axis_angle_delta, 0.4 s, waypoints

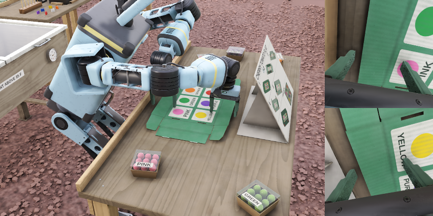R 587 -125 828, -3 0 -100, -99 12 3, 90. L 323 -98 827, 2 0 -100, 99 -11 2, 90. Base. Camera 644 -1393 1636, -21 82 -53, 97 22 -4

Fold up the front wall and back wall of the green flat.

right position: -2.1 0.2 -1.3; rotation: -0.16 -0.99 -0.01 3.6
left position: 2.1 -0.3 -1.4; rotation: 0.09 1.00 0.01 3.5; gripper: 9.0
base: 0.0 0.0 0.0
